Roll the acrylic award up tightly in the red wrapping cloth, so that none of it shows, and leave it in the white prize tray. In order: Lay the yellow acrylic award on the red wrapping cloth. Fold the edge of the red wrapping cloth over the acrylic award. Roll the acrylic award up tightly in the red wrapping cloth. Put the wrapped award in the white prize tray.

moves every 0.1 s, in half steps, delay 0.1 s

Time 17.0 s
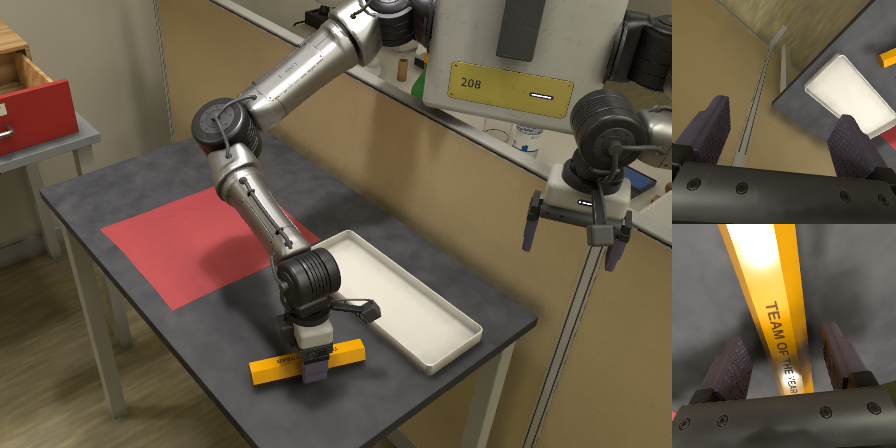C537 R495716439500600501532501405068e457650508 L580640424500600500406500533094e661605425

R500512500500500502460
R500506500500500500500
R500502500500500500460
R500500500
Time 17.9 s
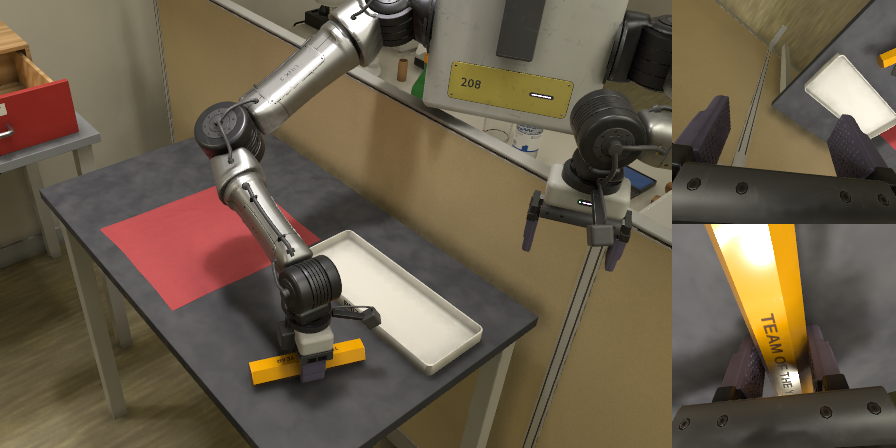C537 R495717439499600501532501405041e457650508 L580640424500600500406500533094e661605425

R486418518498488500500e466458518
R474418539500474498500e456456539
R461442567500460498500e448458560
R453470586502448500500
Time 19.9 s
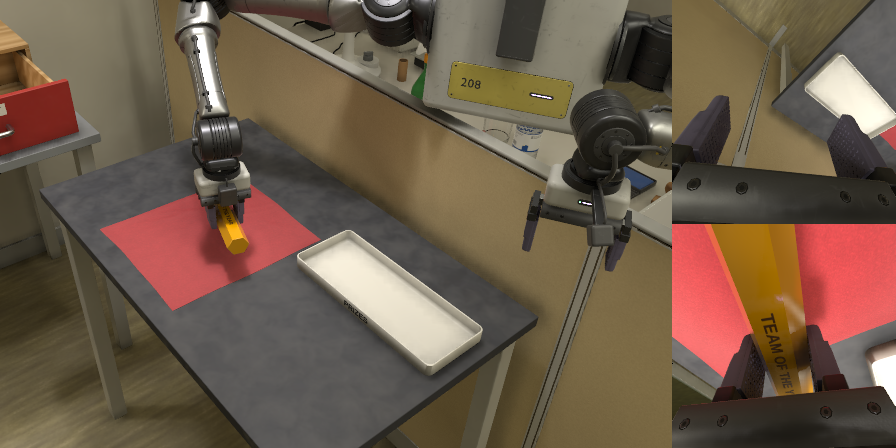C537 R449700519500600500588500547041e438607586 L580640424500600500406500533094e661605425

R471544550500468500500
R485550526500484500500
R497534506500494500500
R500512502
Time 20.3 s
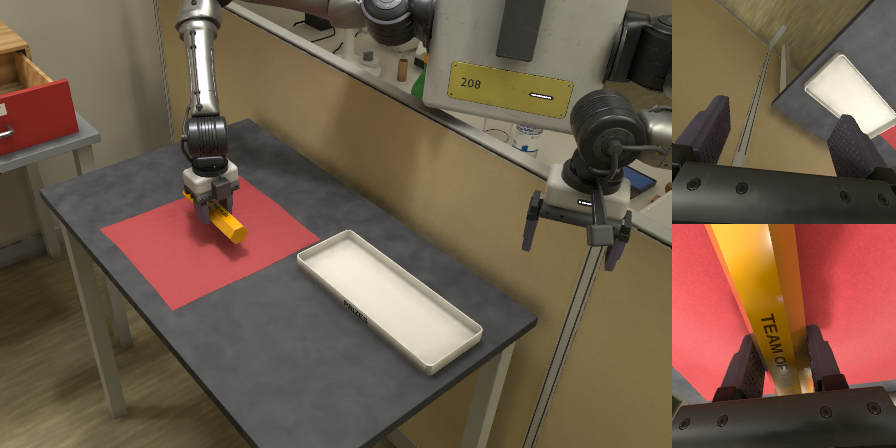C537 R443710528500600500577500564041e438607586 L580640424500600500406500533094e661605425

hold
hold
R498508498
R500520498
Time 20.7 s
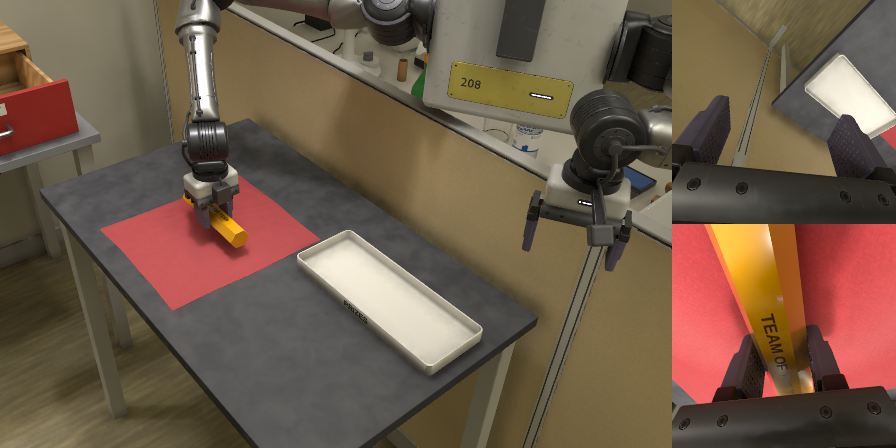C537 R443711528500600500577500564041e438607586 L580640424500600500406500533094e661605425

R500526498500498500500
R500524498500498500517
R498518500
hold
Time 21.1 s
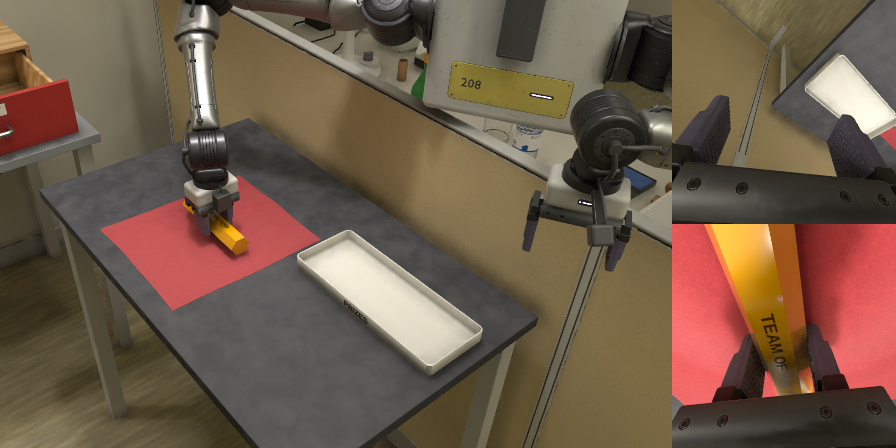C537 R443716528500600500576500565041e437610584 L580640424500600500406500533094e661605425

R498500500
hold
hold
hold
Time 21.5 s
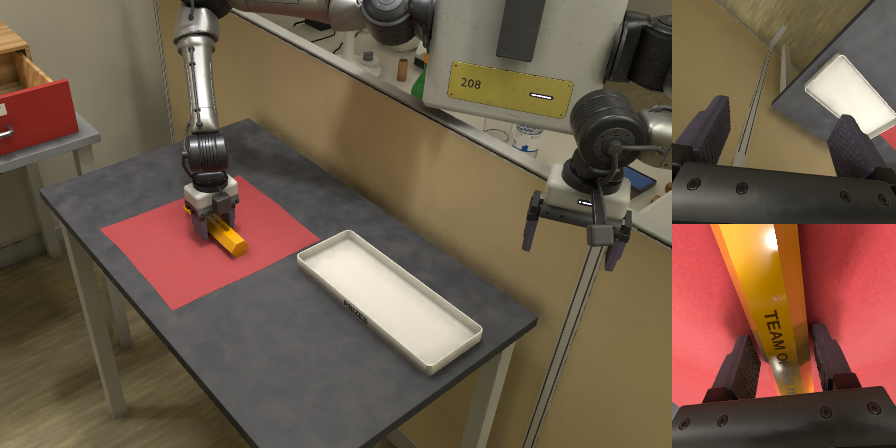C537 R443716528500600500576500565058e437610584 L580640424500600500406500533094e661605425

hold
hold
R500474500
R502448502
R509432509500500500497
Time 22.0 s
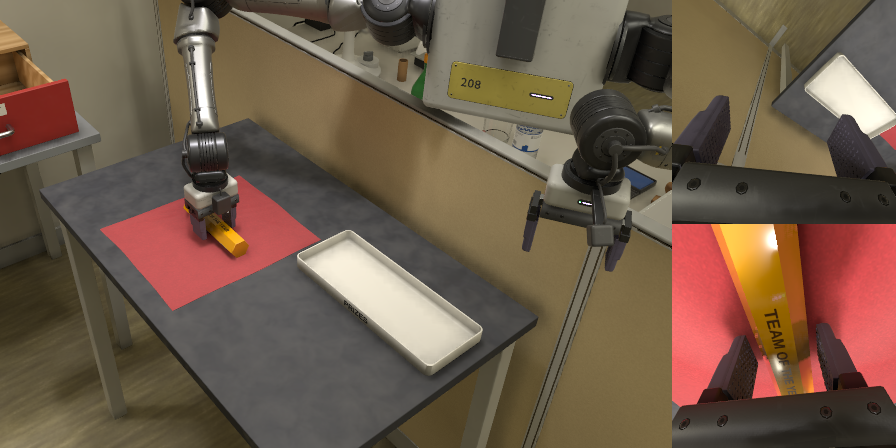C537 R443713528500600500576500565058e438607586 L580640424500600500406500533094e661605425

R522438520500500500470e517462544
R546460537e521470546
R566486553e518472536
R580502563e515476526
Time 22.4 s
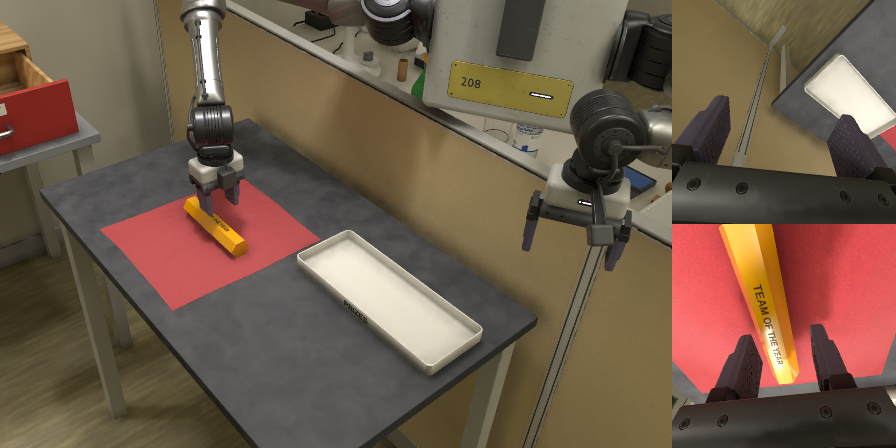C537 R449702533499600500576500565039e442601594 L580640424500600500406500533094e661605425

R580508565
R575526560
R566542553
R546550535
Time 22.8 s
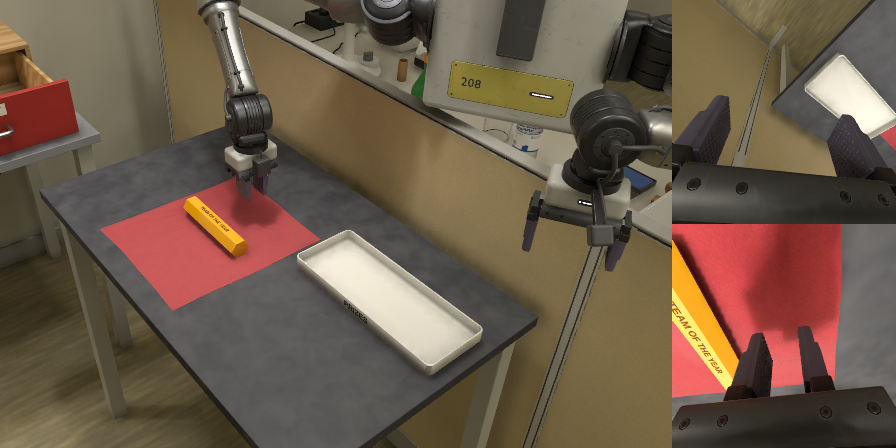C537 R466707548500600500576500565028e442599596 L580640424500600500406500533094e661605425

R524548519
R507532507
hold
hold
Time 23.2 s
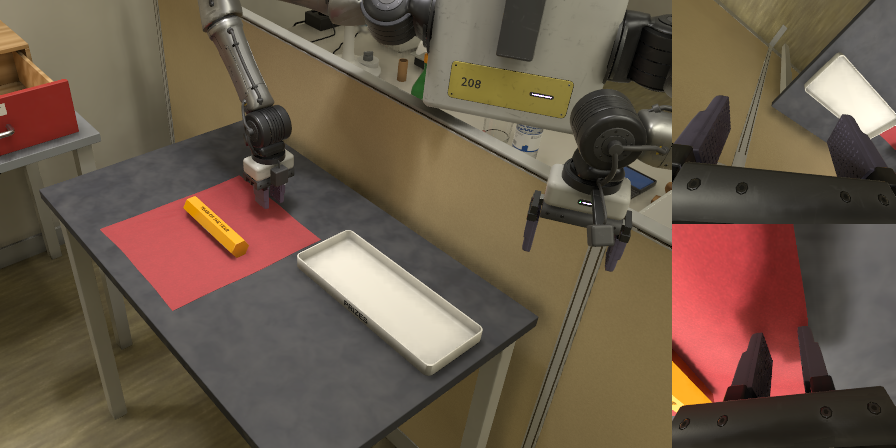C537 R469714550500600500576500565028e440604592 L580640424500600500406500533094e661605425

hold
hold
R487508495498498500500
R475518493498496500500
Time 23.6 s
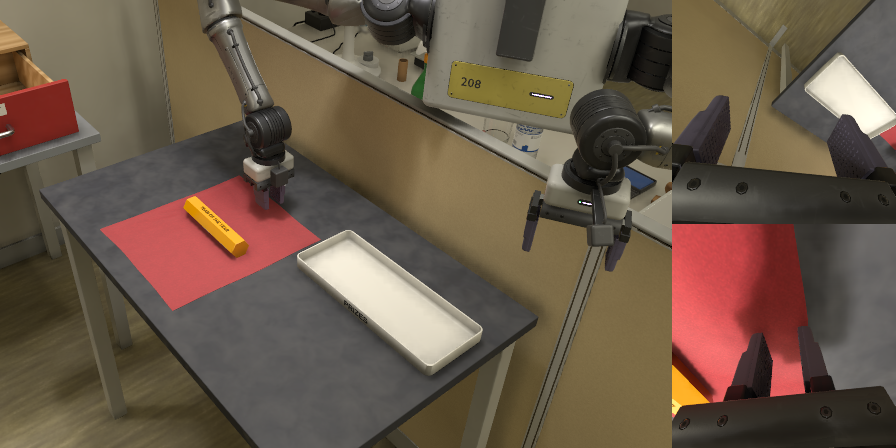C537 R469714550500600500576500565028e440604592 L580640424500600500406500533094e661605425

R479524494
R492524497500498500493
R498516498
R496506496500500500486
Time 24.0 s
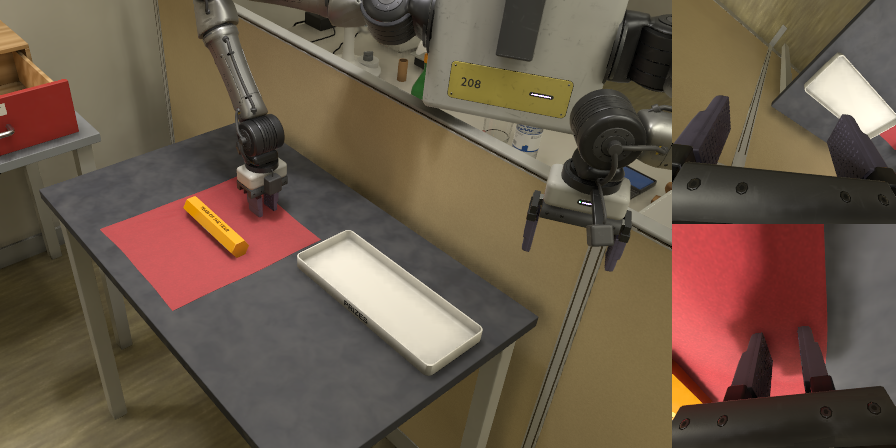C537 R466718549500600500575500566028e440606590 L580640424500600500406500533094e661604425

R502504500
hold
hold
hold
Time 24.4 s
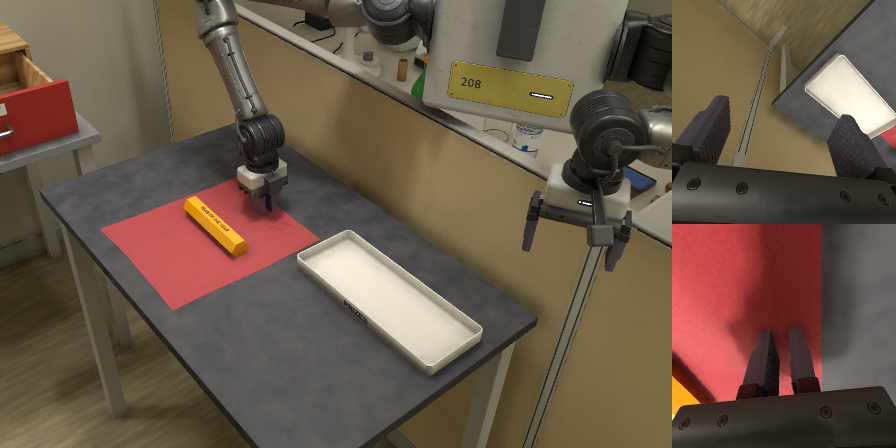C537 R466718549500600500575500566014e440606590 L580640424500600500406500533094e661605425

hold
R504494498500502500514
R508488497502504500500
R512490501
R513496507
R511502509
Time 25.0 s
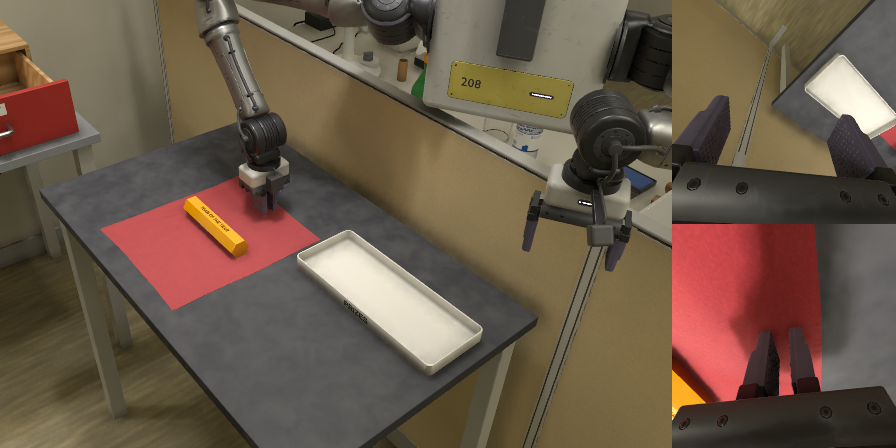C537 R468716549500600500576500565018e440606590 L580640424500600500406500533094e661605425

R507506505
R502508502
R500508500
R500508500
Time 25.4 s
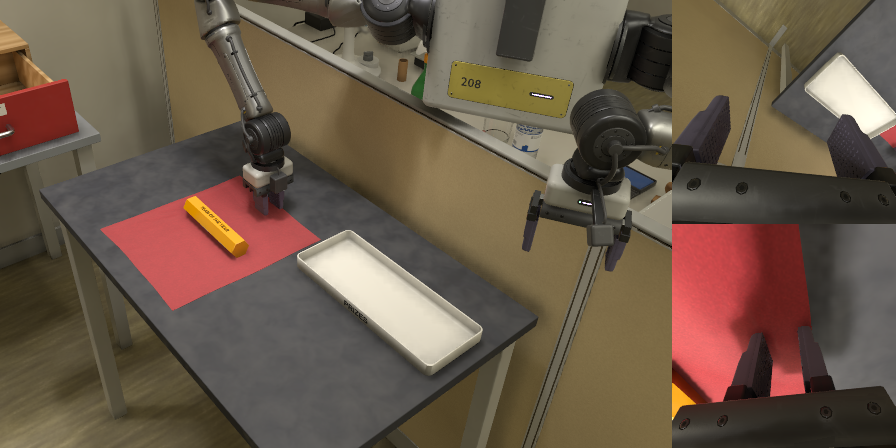C537 R469718550500600500576500565028e439607590 L580640424500600500406500533094e661605425

R500506500500500500493
R498504498
R496504496500500500490
R493504495
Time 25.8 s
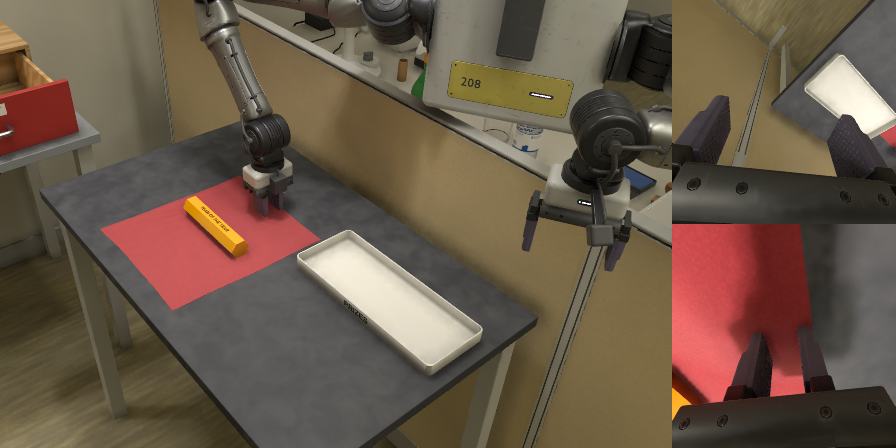C537 R469718550500600500576500565028e439607589 L580640424500600500406500533094e661605425

R493504495500500500490
R493504495500500500491
R493504495500500500493
R493504495
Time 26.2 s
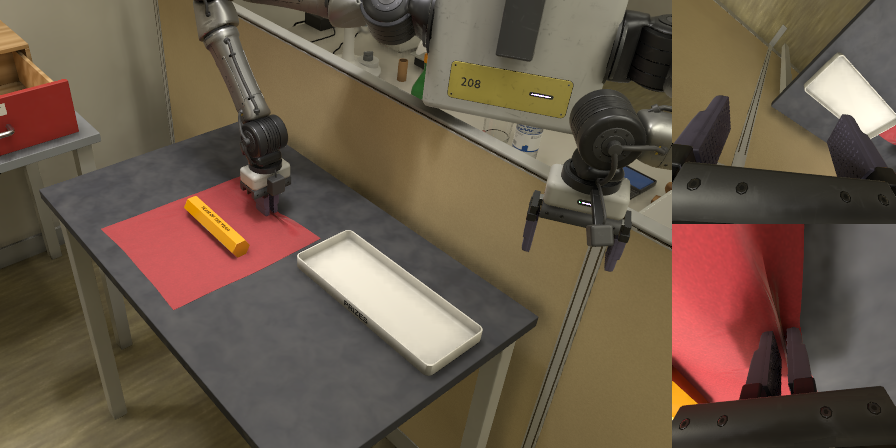C537 R467718549500600500576499565005e439607589 L580640424500600500406500533094e661605425

R493504495500500502495
hold
hold
hold
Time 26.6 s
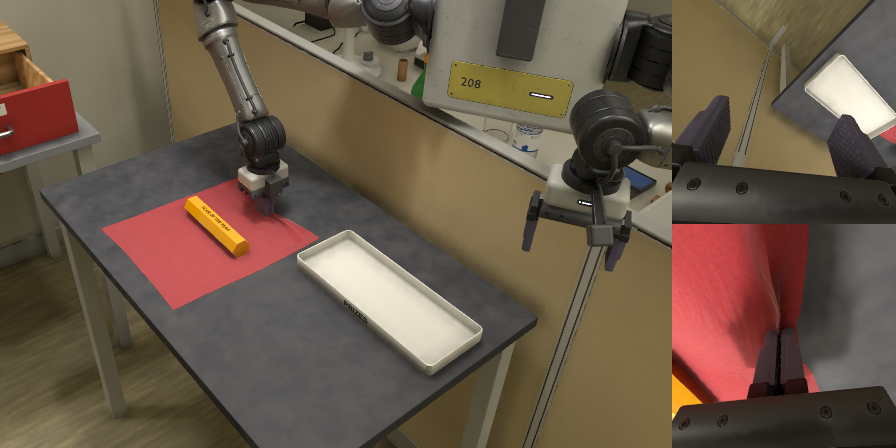C537 R467718548500600500576500565002e439607589 L580640424500600500406500533094e661605425

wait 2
R493478495
R487450489
R476428483
R467422476
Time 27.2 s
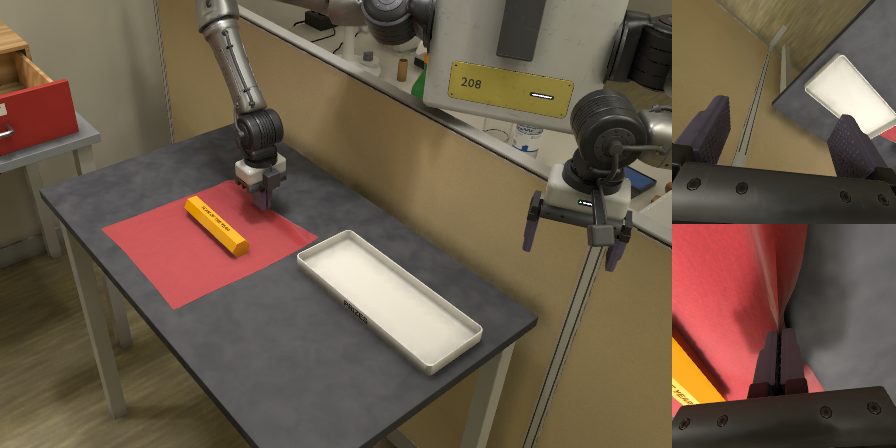C537 R464710546499600501576500565002e441601594 L580640424500600500406500533094e661605425

R453428461
R442440450
R429458442
R424472436
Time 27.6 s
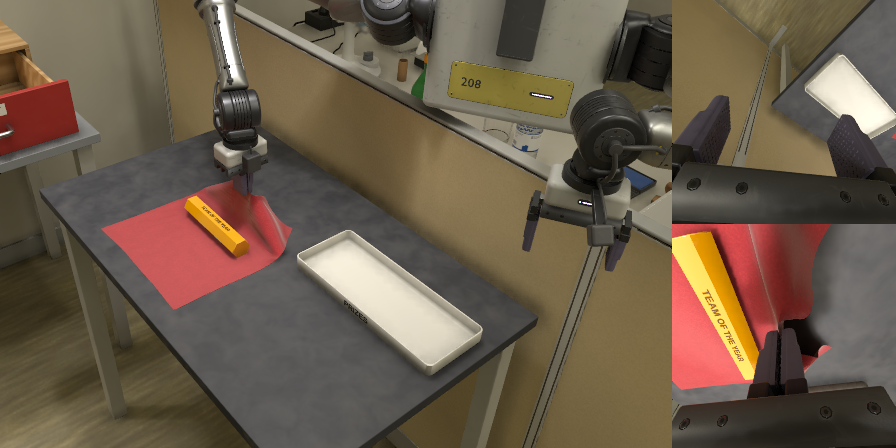C537 R453697537500600501576500565002e443596596 L580640424500600500406500533094e661605425

R422492434
R422510436
R427528442
R438540447498500500500
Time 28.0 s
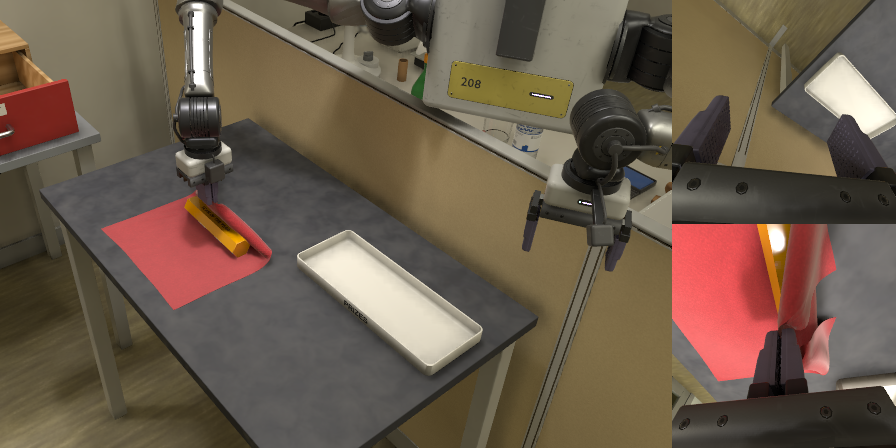C537 R437698523500600501576500565002e439603589 L580640424500600500406500533094e661605425

R455556463
R473566479
R496562498
R514552513
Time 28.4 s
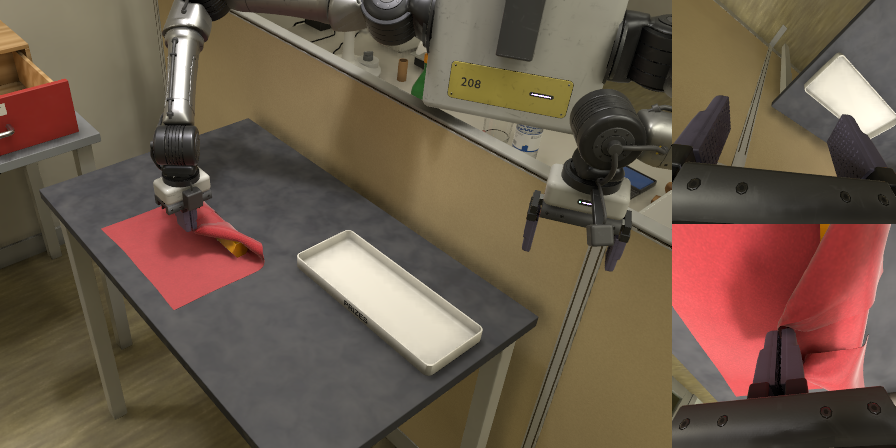C537 R432710518500600500576500565002e436611581 L580640424500600500406500533094e661605425

R522540520
R522530520500500500512
R513516509
R502508502
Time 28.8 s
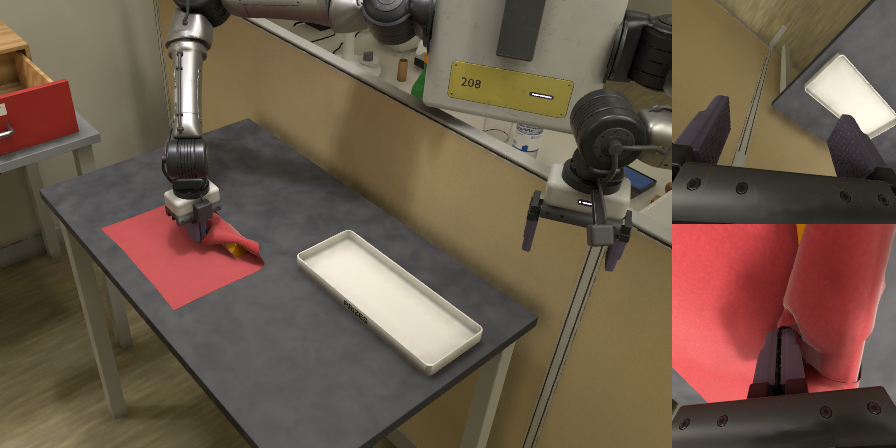C537 R435717521500600500576500565002e436613580 L580640424500600500406500533094e661605425

hold
hold
hold
hold
hold
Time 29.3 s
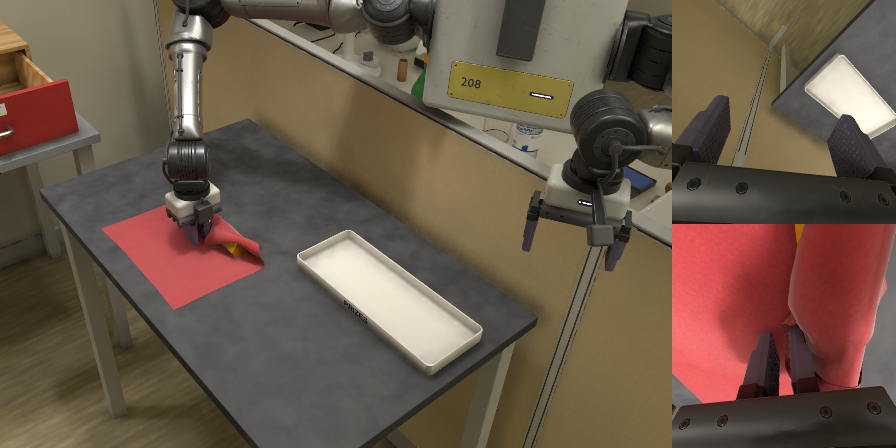C537 R435717521500600500576500565014e436613580 L580640424500600500406500533094e661605425

R498474500
R498448498500500500503
R500434502496500504500
R509442507493500509540
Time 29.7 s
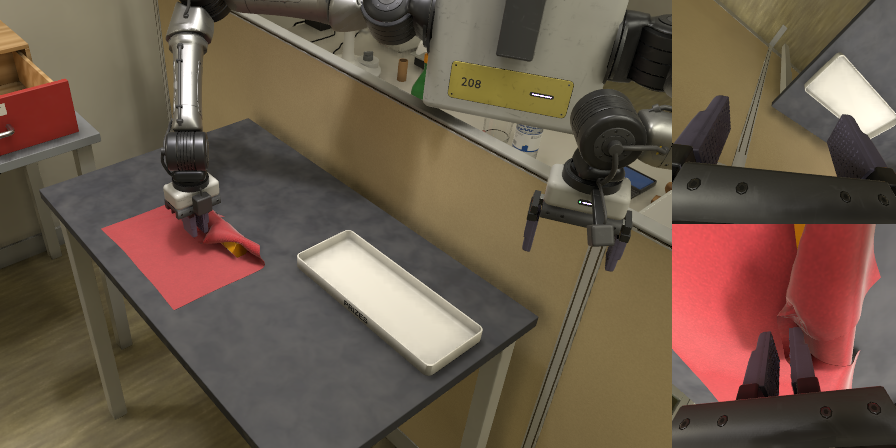C537 R435708521499600499576502565014e437609584 L580640424500600500406500533094e661605425

R522464520488500517540e515466541
R533486526481500524540e517474540
R540498534477500529534
R540502534475500529500
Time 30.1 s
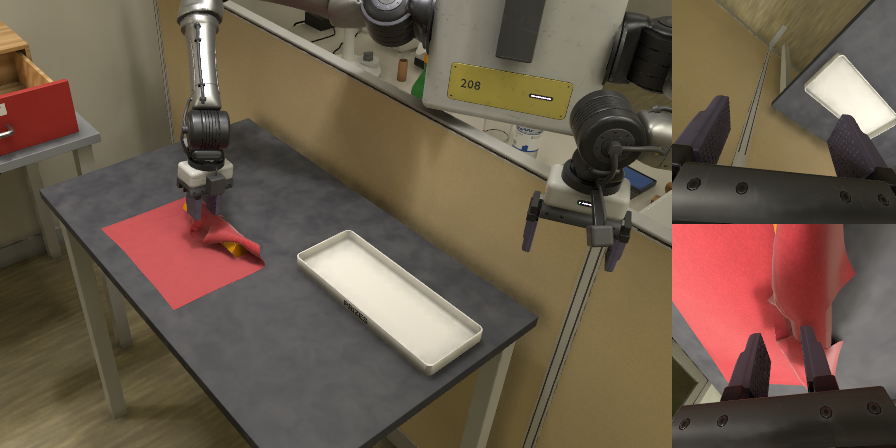C537 R442703527481597485574524563045e440602592 L580640424500600500406500533094e661605425

R533512526475500529500
R522518518477500527500
R511520505481500524500
R502518500484500518500
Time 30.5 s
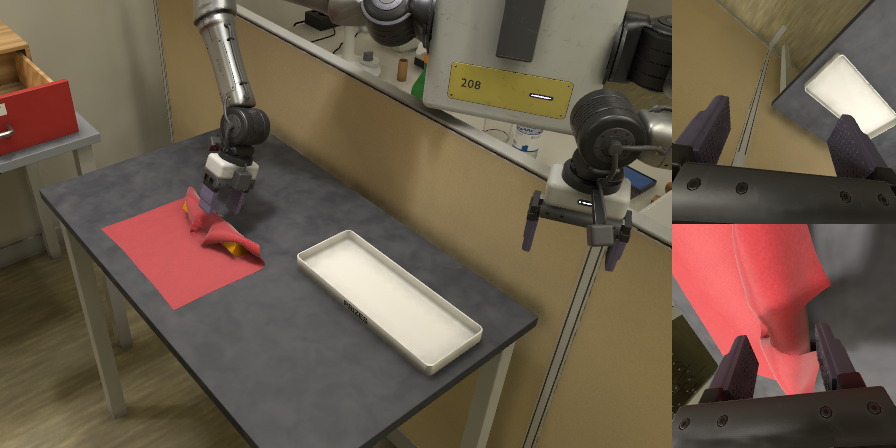C537 R446707531466590472568544558056e441603593 L580640424500600500406500533094e661605425

R500510498489500511500
R498504500496500504500
hold
hold
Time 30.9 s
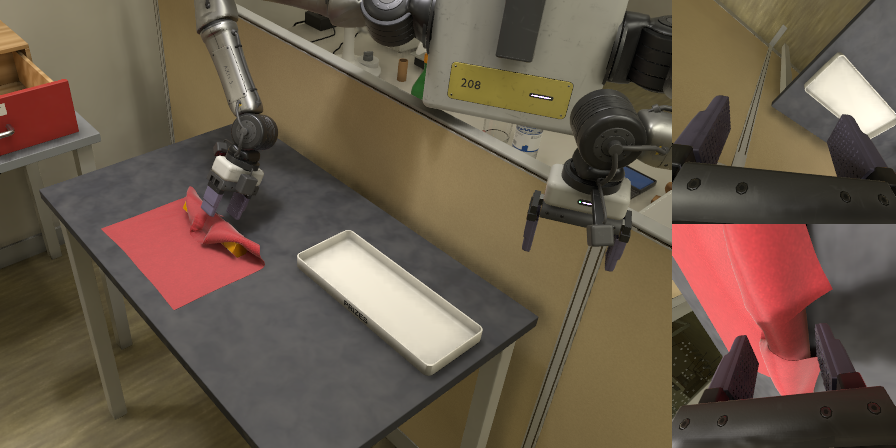C537 R446708530462587468566550556056e440605592 L580640424500600500406500533094e661605425

R496508496
R491518493
R491524491
R491522491500500500466
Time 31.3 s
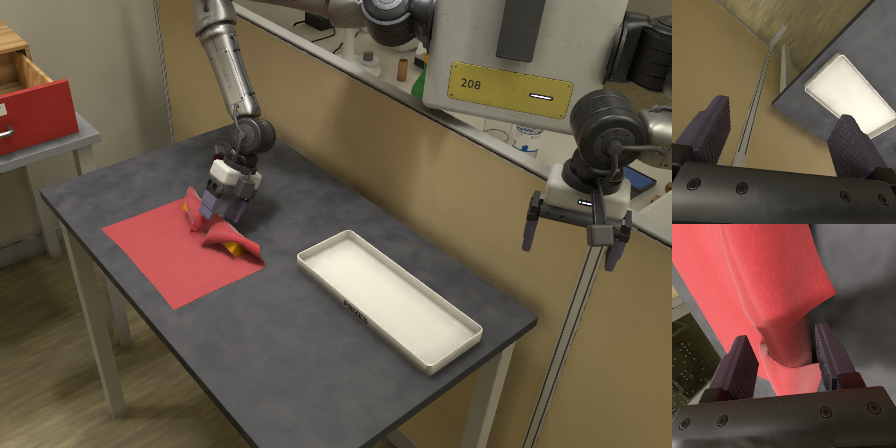C537 R444711529462587468566550556056e439607590 L580640424500600500406500533094e661605425

R493514495
R496508496
hold
hold
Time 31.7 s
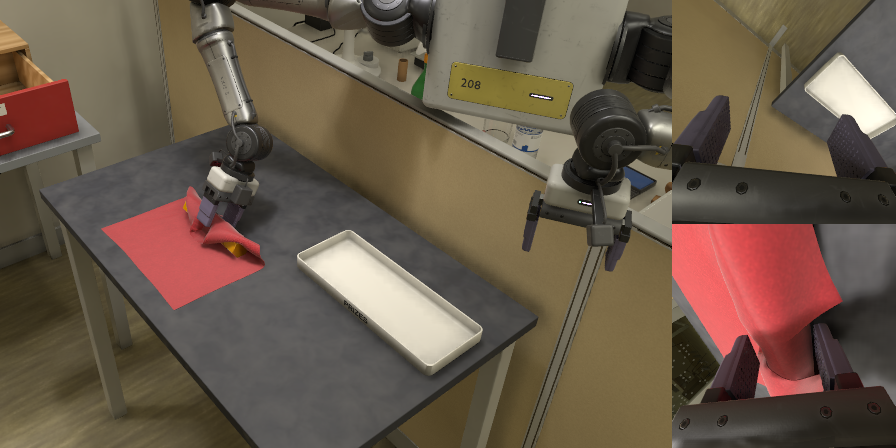C537 R443713528462587468566550556041e439609588 L580640424500600500406500533094e661605425

hold
hold
hold
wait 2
R498498498509500489500
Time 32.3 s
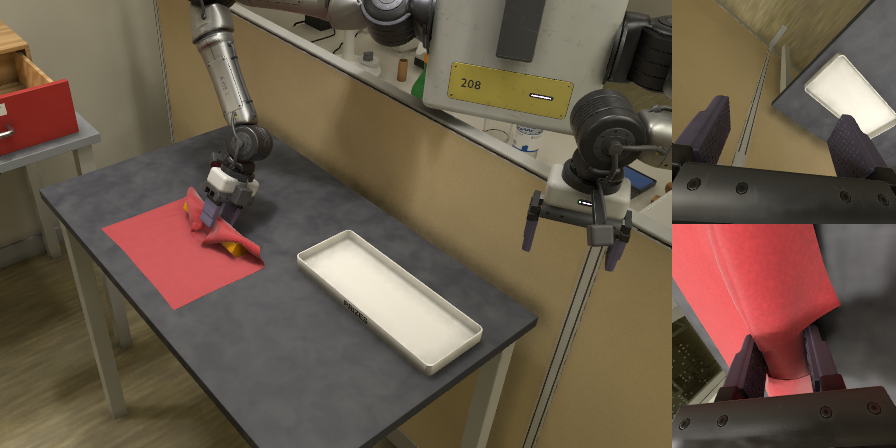C537 R443713528462587468566550556038e439609588 L580640424500600500406500533094e661605425

R494496497520500478500
R491494495527500469500
R491494495528500465500
R491494495530500462500
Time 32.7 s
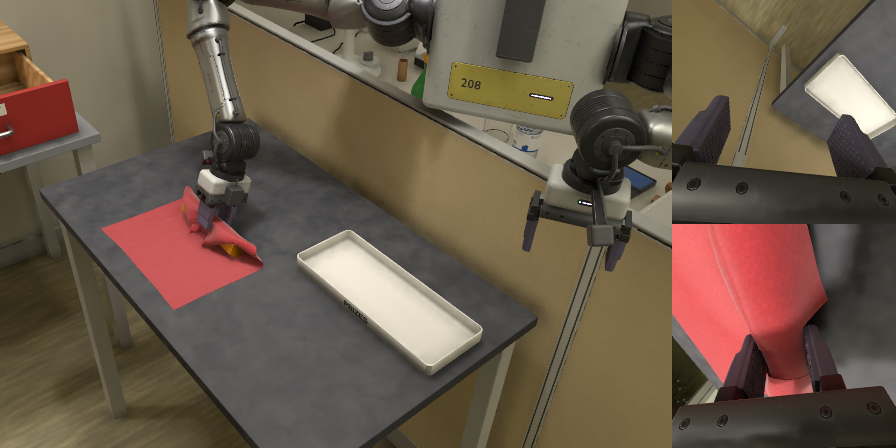C537 R442712527483597486574522563038e439607588 L580640424500600500406500533094e661605425

R491496493532500460500
R493496491535500458500
R493498491537500455500
R493500491537500452500
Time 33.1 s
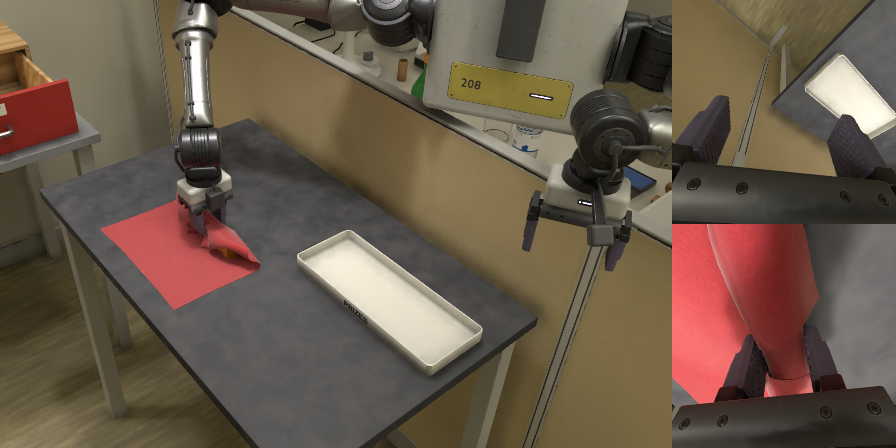C537 R440712526512599512575483564038e437611582 L580640424500600500406500533094e661605425

R491502493537500454500
R493502493530500462500
R497502494523500471515e493526455
R498502498514500482500
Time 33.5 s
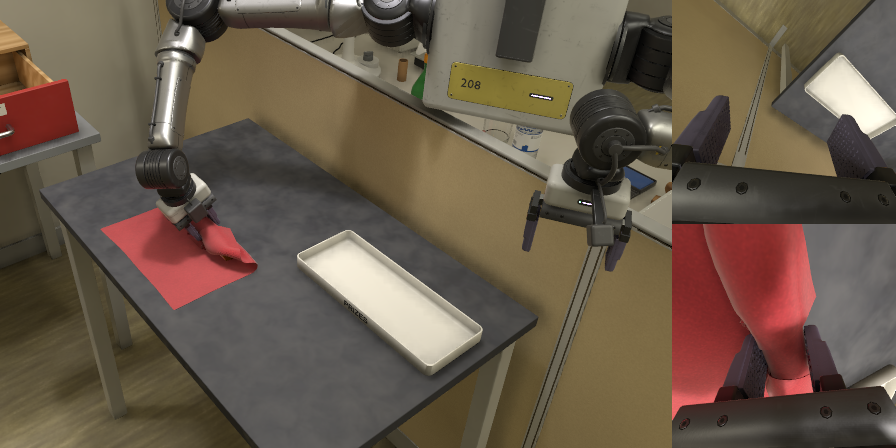C537 R439712524536588531567453557038e435619572 L580640424500600500406500533094e661605425

R498502498504500496500
R500502500491500511500
R500498502477500529500
R500498504463500546500
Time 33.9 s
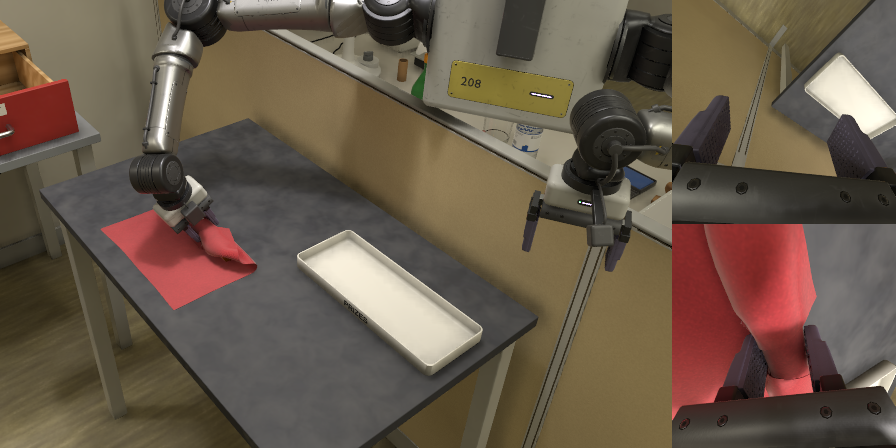C537 R438713524529592525570462560047e435617574 L580640424500600500406500533094e661604425

R500496504454500558500
R502498502456500553500
R504500500461500547500
R502500500465500542500
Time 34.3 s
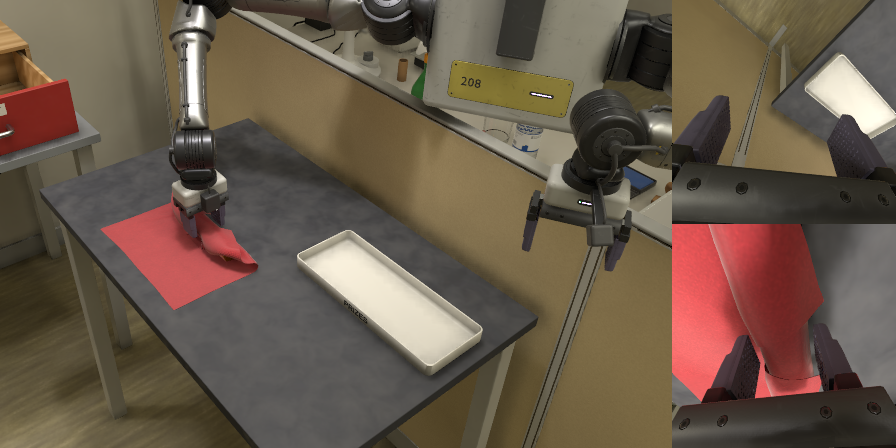C537 R439712525493600496576508564053e437609585 L580640424500600500406500533094e661604425

R500500500466500540500
R500502502468500540500
R500502498472500533469
R502502496477498525500
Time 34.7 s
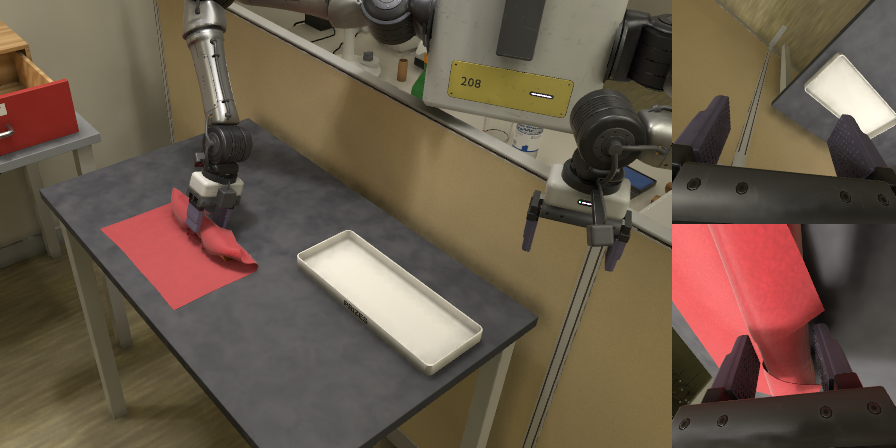C537 R439713525468591474570541559053e438608587 L580640424500600500406500533094e661604425

R500500498486498516500
hold
R496500498504502498500
R494498497514502484500
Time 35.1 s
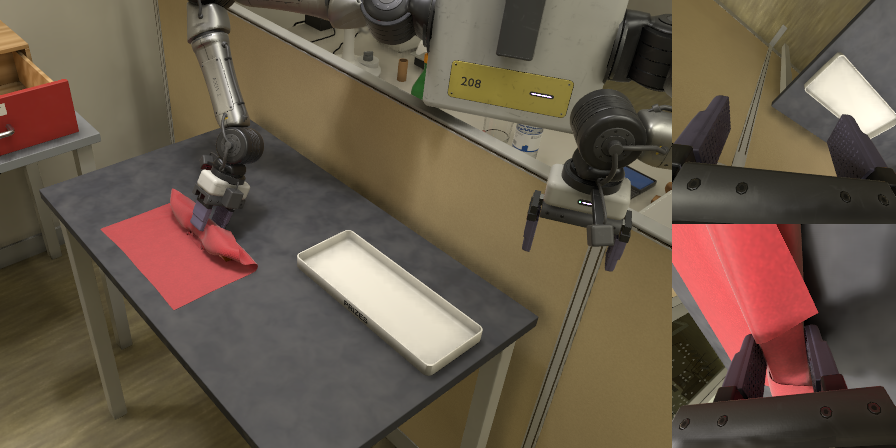C537 R439713525463587469567548557039e438608587 L580640424500600500406500533094e661604425

R491496495521500473500
R489496495526500467500
R491496493530500464500
R491498491534500460500
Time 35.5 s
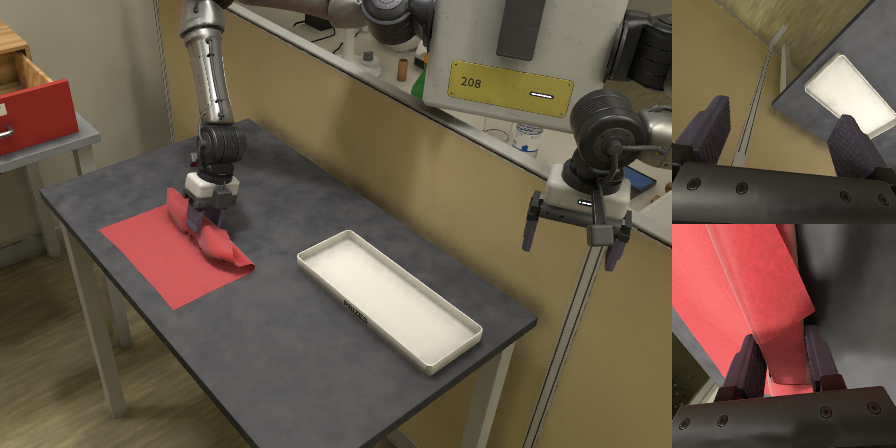C537 R437712523486598489575518564039e438608586 L580640424500600500406500533094e661604425

R491500491535500456500
R491502491537500452500
R493504491539500451500
R493504491541500451500
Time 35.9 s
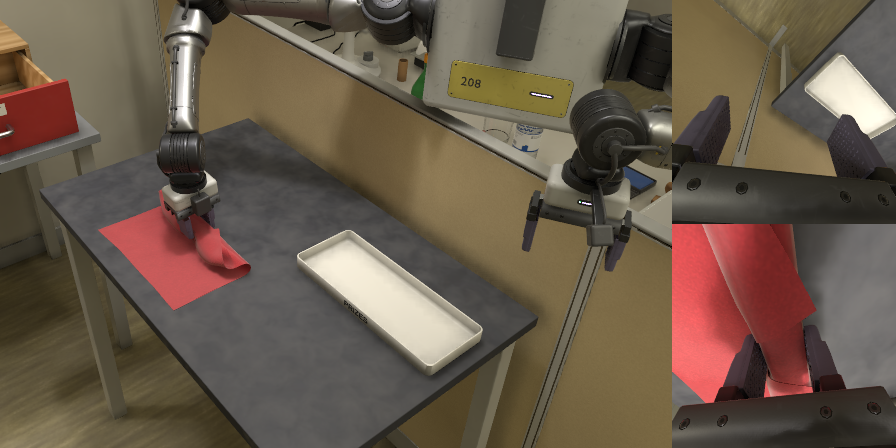C537 R435712522514598512575481563038e436614578 L580640424500600500406500533094e661604425

R495506493533500458500
R497506494524500467515e494534450
R500506500516500480500
R500504500509500491500
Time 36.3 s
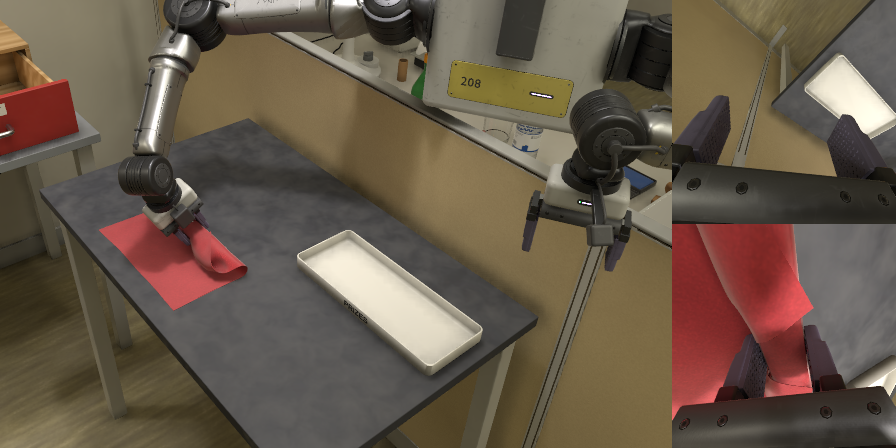C537 R434712520537588530567452557038e435621568 L580640424500600500406500533094e661604425

R502504502497500508500
R502502502483500524500
R501500506467500544500
R500500504454500558500
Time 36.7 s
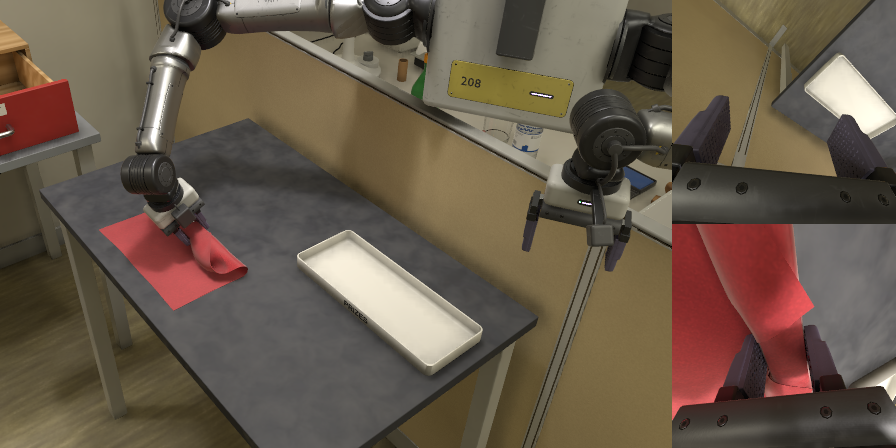C537 R434712520524595521572468561038e435617573 L580640424500600500406500533094e661604425

R502500504452500558500
R504502502457500549500
R504500500463500545500
R502500500465500542500
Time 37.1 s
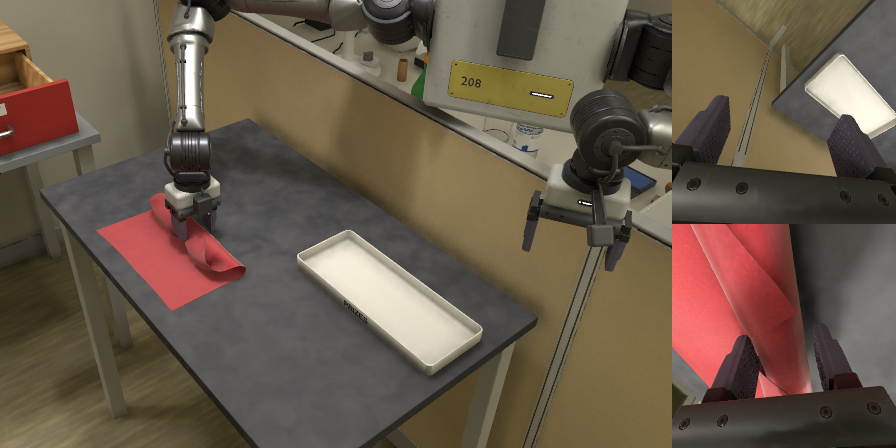C537 R434712521488599491576515564053e437610583 L580640424500600500406500533094e661604425

R502502500466498540500
R502502500470498536469
R502502498477500527500
R500500496484500516500
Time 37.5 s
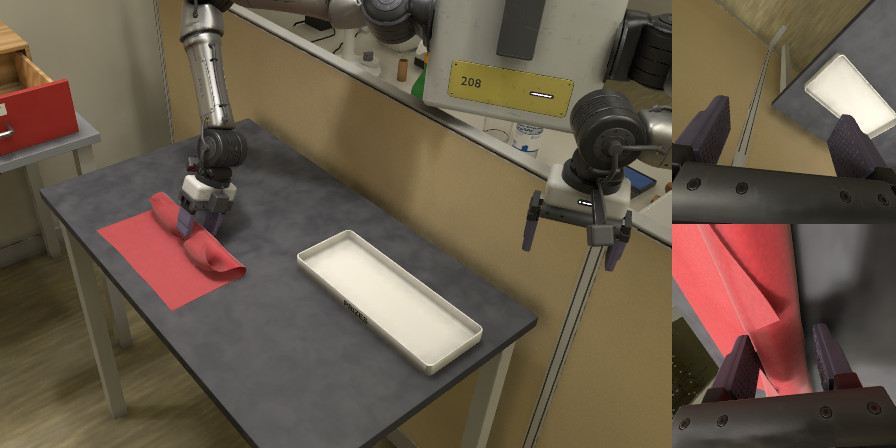C537 R435713521464588469567547557053e438609585 L580640424500600500406500533094e661604425

hold
R498498500502500500500
R496498500513500488500
R494498497522500477500
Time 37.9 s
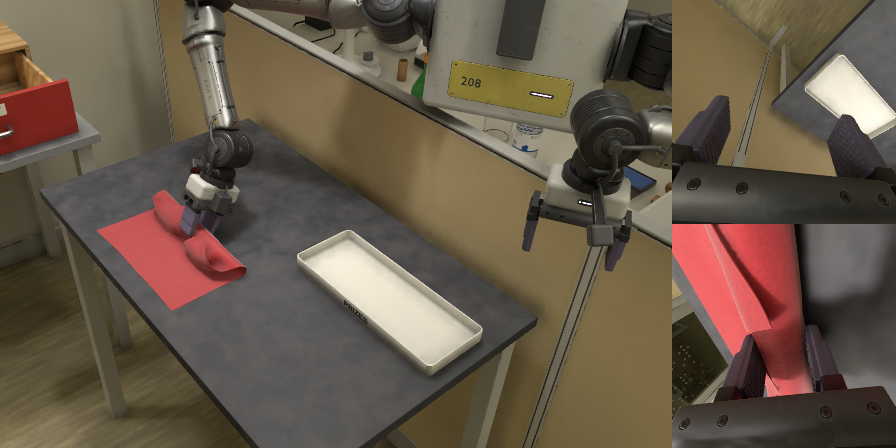C537 R434713521467590473569543559038e438609585 L580640424500600500406500533094e661604425

R491498495526500467500
R491496493528500463500
R491496493532500460500
R491498493537500455500
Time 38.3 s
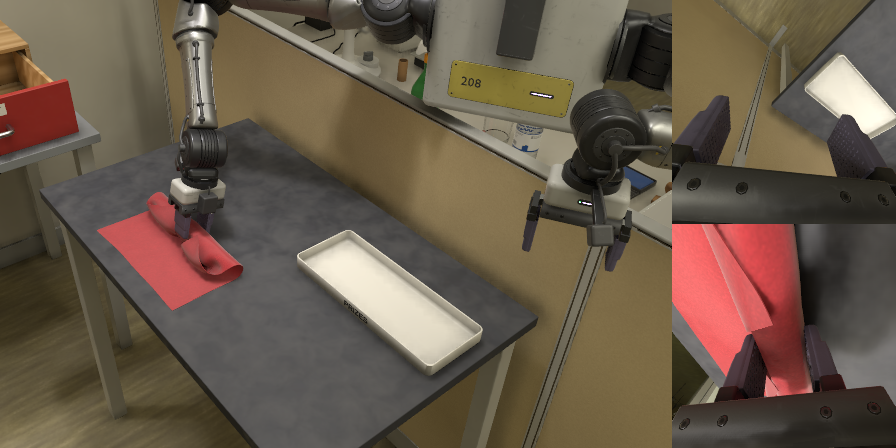C537 R432712519488599490575515564038e437610583 L580640424500600500406500533094e661604425

R491500491541500451500
R491502491542500449500
R493504491540500449500e488548429
R495504493533500458500e490538431
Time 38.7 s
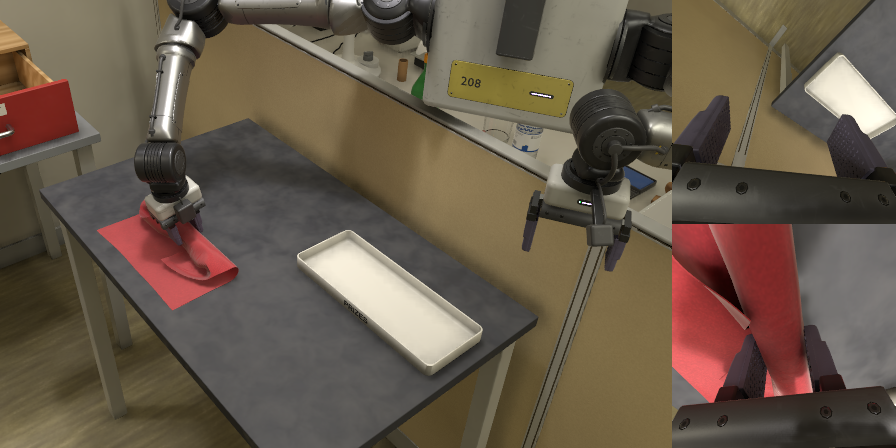C537 R430712517526594523571465561038e435618572 L580640424500600500406500533094e661604425

R497504494525500469515e496532446
R500504498516500480500
R500504500509500489500
R500502500495500507500
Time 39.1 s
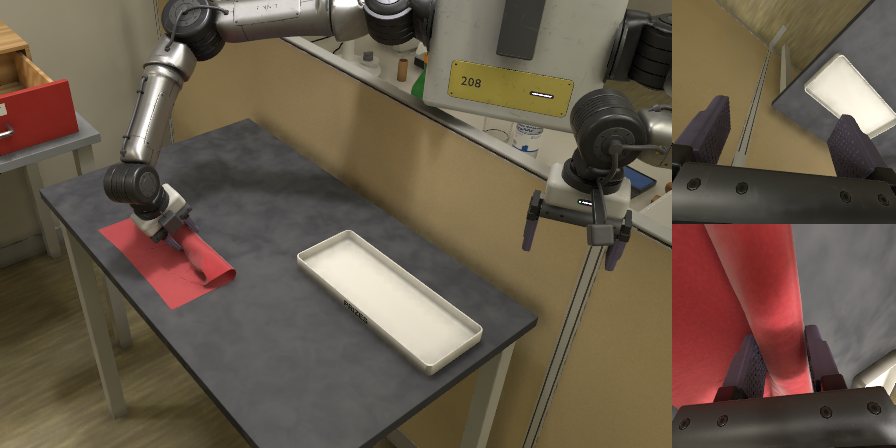C537 R430713517538587532566451557048e434623563 L580640424500600500406500533094e661604425

R498498500481500524500
R498498504467500544500
R500498504456500555500
R502498502454500556500
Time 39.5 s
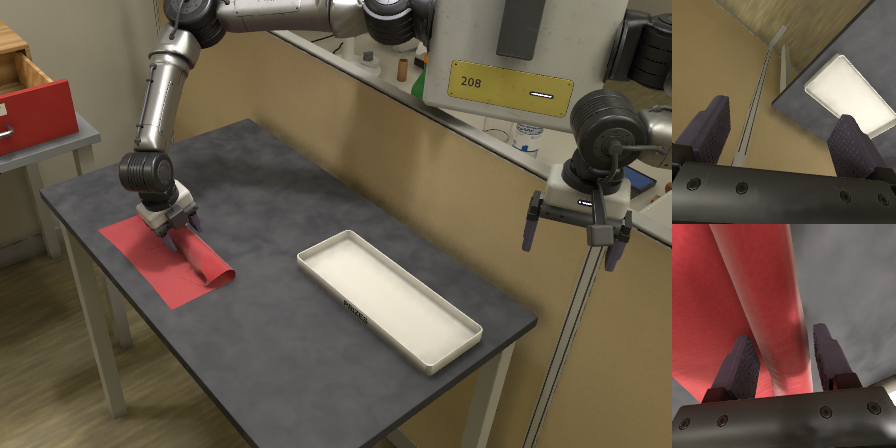C537 R430712517508599508576489564053e435616574 L580640424500600500406500533094e661604425

R502498500456500551500
R502500500459500547500
R502500502463500543500
R502502502466500540500
